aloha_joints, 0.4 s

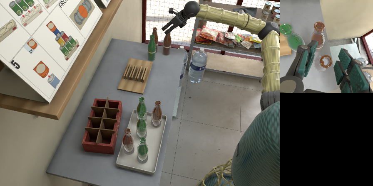R joints 147 87 49 107 -106 -78 40, 693 -672 210, 55 -21 -81, -36 -93 0, 48. Torso joints 528. Camera 468 631 1167, 19 -60 -77, -95 -30 0
[2.572, 1.523, 0.864, 1.860, -1.849, -1.353, 0.693, 0.43, 0.528]

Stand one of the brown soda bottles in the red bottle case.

[2.562, 1.536, 0.854, 1.863, -1.861, -1.335, 0.693, 0.09, 0.528]
